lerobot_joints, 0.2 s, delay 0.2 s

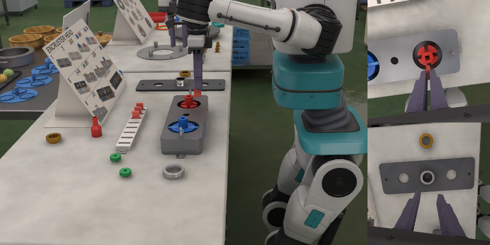R joints 95 56 -79 99 -85 104 -33, 461 -300 174, 0 0 -100, -98 22 0, 35. L joints 107 12 -100 104 104 -80 89, 370 -9 116, 1 0 -100, -1 -100 0, 7. Torso joints 362. Base. Camera 249 1441 633, 11 -91 -41, -99 -10 -4
{"right_j1.pos": 94.6, "right_j2.pos": 56.0, "right_j3.pos": -78.6, "right_j4.pos": 99.2, "right_j5.pos": -84.9, "right_j6.pos": 104.5, "right_j7.pos": -33.5, "right_grip.pos": 27, "left_j1.pos": 106.9, "left_j2.pos": 11.9, "left_j3.pos": -100.1, "left_j4.pos": 104.1, "left_j5.pos": 104.1, "left_j6.pos": -80.1, "left_j7.pos": 89.1, "left_grip.pos": 5, "t1.pos": 361.8, "forward.pos": 0.0, "left.pos": 0.0, "turn_left.pos": 0.0}

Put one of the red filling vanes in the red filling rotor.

{"right_j1.pos": 94.6, "right_j2.pos": 56.1, "right_j3.pos": -78.6, "right_j4.pos": 99.2, "right_j5.pos": -84.8, "right_j6.pos": 104.5, "right_j7.pos": -33.5, "right_grip.pos": 27, "left_j1.pos": 105.4, "left_j2.pos": 11.8, "left_j3.pos": -101.7, "left_j4.pos": 104.1, "left_j5.pos": 102.6, "left_j6.pos": -78.3, "left_j7.pos": 89.1, "left_grip.pos": 0, "t1.pos": 360.9, "forward.pos": 0.0, "left.pos": 0.1, "turn_left.pos": 0.0}
